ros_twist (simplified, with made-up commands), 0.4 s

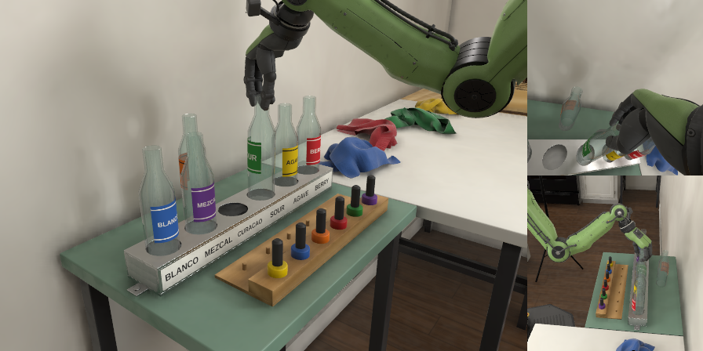R 566 -363 1053, 5 5 -100, 66 -75 0, 19, tips 15 30 124, 21 63 125, 4 64 126, -12 58 121. Base. Camera 330 396 1237, 27 -88 -38, -96 -29 -1

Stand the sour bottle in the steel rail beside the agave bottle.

twist: {linear: {x: 0.006, y: 0.012, z: -0.065}, angular: {x: -0.05, y: 0.04, z: 0.22}}
gripper: {position: 0.004}
thumb: {thumb_x: 0.000, thumb_y: -0.006, thumb_z: 0.001}
index: {index_x: 0.000, index_y: 0.006, index_z: 0.001}
middle: {middle_x: 0.001, middle_y: -0.001, middle_z: -0.002}
ring: {ring_x: 0.000, ring_y: 0.000, ring_z: 0.000}
cmd_vel: {linear: {x: 0.000, y: 0.000}, angular: {z: 0.000}}
